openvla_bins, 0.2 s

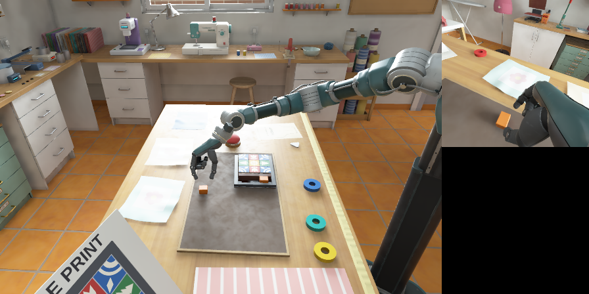R -60 101 1026, 2 100 8, -100 2 -1, 24, tips 15 20 124, 15 74 125, 6 44 74, -10 40 66, -21 39 59. Base. Camera 702, -2 -84 -54

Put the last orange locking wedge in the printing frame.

128 141 127 128 129 128 63 128 128 128 128 128 128 128 128 128 128 128 128 128 128 128 128 128 128
